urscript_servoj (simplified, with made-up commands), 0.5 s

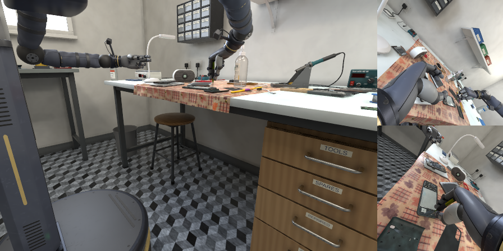R joints 61 34 -76 61 118 -55 -75, 600 -137 817, 1 17 -98, 15 97 17, 4, tips 15 37 124, 24 56 126, 6 55 125, -10 43 56, -22 42 51. L joints -17 27 6 103 121 -36 -3, 470 231 905, 29 -96 0, -96 -29 0, 35, tips 15 -22 124, 24 -72 125, 6 -72 125, -10 -40 66, -22 -39 59. Torso joints 703. Base. Camera -69 -724 856, 63 72 -29, 75 -66 0
right: servoj([1.0713, 0.5913, -1.3348, 1.0652, 2.0516, -0.9684, -1.3007])
right: rq_move(246)
right: set_thumb([0.015, 0.037, 0.124])
right: set_index([0.024, 0.056, 0.126])
right: set_middle([0.006, 0.055, 0.125])
right: set_ring([-0.010, 0.043, 0.056])
right: set_little([-0.022, 0.042, 0.051])
left: servoj([-0.2901, 0.4789, 0.1133, 1.8014, 2.1105, -0.6247, -0.0610])
left: rq_move(162)
left: set_thumb([0.015, -0.022, 0.124])
left: set_index([0.024, -0.072, 0.125])
left: set_middle([0.006, -0.072, 0.125])
left: set_ring([-0.010, -0.040, 0.066])
left: set_little([-0.022, -0.039, 0.059])
set_torso([0.703])
set_base([0.000, 0.000, 0.0000])

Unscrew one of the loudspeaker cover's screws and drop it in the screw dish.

right: servoj([1.0639, 0.5795, -1.3384, 1.0418, 2.0493, -0.9718, -1.3143])
right: rq_move(229)
right: set_thumb([0.015, 0.033, 0.124])
right: set_index([0.024, 0.059, 0.126])
right: set_middle([0.006, 0.059, 0.125])
right: set_little([-0.021, 0.042, 0.051])
left: servoj([-0.2857, 0.4804, 0.1099, 1.7986, 2.1086, -0.6227, -0.0579])
left: rq_move(163)
left: set_thumb([0.016, -0.022, 0.124])
left: set_index([0.024, -0.071, 0.125])
left: set_little([-0.021, -0.039, 0.059])
set_base([0.000, 0.000, 0.0003])
